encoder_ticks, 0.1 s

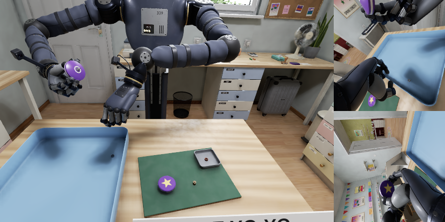R joints 48 67 -72 104 -133 -20 -20, 574 -191 336, 25 83 49, 82 8 -56, 48, tips 16 18 124, 22 82 128, 7 80 124, -10 43 56, -22 42 51. L joints 72 13 -87 84 48 -57 49, 573 -93 163, -3 -8 -100, -85 52 -2, 12, tips 17 -28 106, 18 -66 108, 6 -43 74, -10 -40 66, -21 -39 60. Torso joints 772. Base. Camera 1038 56 504, -85 2 -52, 0 100 4
2597,2806,1234,3234,530,1817,1823,48,16,18,124,22,82,128,7,80,124,-10,43,56,-22,42,51,2868,2191,1063,3009,2596,1397,2611,12,17,-28,106,18,-66,108,6,-43,74,-10,-40,66,-21,-39,60,772,0,0,2048

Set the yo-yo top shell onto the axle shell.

2597,2805,1235,3235,530,1818,1822,34,17,50,114,21,78,128,6,53,115,-10,43,56,-22,42,51,2836,2124,1019,2929,2532,1408,2627,12,17,-28,107,18,-66,108,6,-43,73,-10,-40,66,-21,-40,59,771,0,0,2048
